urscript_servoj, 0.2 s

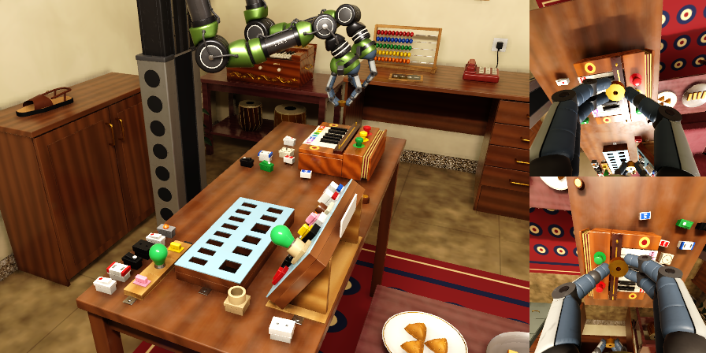R joints -20 7 103 -9 -71 -167, 543 -63 1063, 0 0 -100, -99 -12 0, 18, tips 0 -19 145, 12 17 147, -12 15 146. L joints -5 6 104 9 -71 167, 560 170 1063, 0 0 -100, 95 -31 0, 17, tips 0 16 145, 12 -17 146, -12 -18 146. Torso joints 832. Base. Camera 813 -1470 1511, -32 83 -45, 94 35 0
servoj([-0.3552, 0.1176, 1.7987, -0.1597, -1.2331, -2.9063]) # right
rq_move(219) # right
set_thumb([0.000, -0.019, 0.145]) # right
set_index([0.012, 0.017, 0.147]) # right
set_middle([-0.012, 0.015, 0.146]) # right
servoj([-0.0803, 0.1036, 1.8189, 0.1563, -1.2377, 2.9074]) # left
rq_move(221) # left
set_thumb([0.000, 0.016, 0.145]) # left
set_index([0.012, -0.017, 0.146]) # left
set_middle([-0.012, -0.018, 0.146]) # left
set_torso([0.832])
set_base([0.000, 0.000, 0.0000])

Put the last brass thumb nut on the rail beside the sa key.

rq_move(250) # right
set_thumb([0.000, -0.006, 0.140]) # right
set_index([0.012, 0.003, 0.142]) # right
set_middle([-0.012, 0.005, 0.143]) # right
rq_move(251) # left
set_thumb([0.000, 0.003, 0.140]) # left
set_index([0.012, -0.008, 0.143]) # left
set_middle([-0.012, -0.007, 0.142]) # left
